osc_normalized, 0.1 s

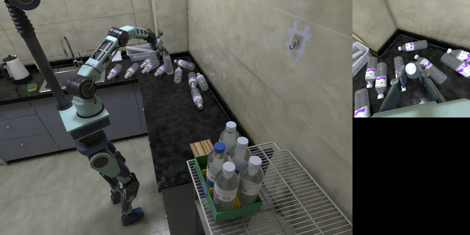R 779 420 246, 62 26 -73, 38 -93 -1, 30. Base. Camera -54 -1030 941, 40 65 -65, 82 -57 -6

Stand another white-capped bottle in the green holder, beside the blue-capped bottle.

[0.006, 0.002, 0.027, 0.000, 0.000, 0.000, 0.63, 0.000, 0.000, 0.000]
